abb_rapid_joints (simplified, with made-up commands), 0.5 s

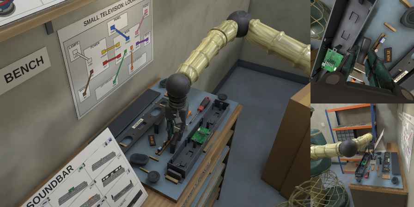R joints 103 38 76 108 99 82 -16, 705 -91 93, -1 0 -100, 99 -12 -1, 28. Torso joints 570. Base. Camera 631 727 897, 15 -77 -62, -98 -18 -1
MoveAbsJ [103.3,38.4,76.3,107.6,98.8,81.9,-15.6], v10, fine, tool0;
g_MoveTo 27.7;
Set_torso [570.3];
Set_base [0.0,0.0,0.0];

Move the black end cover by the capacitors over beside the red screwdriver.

MoveAbsJ [102.3,38.5,76.8,107.6,98.1,82.0,-15.5], v20, fine, tool0;
g_MoveTo 10.7;
Set_base [0.1,0.0,0.0];
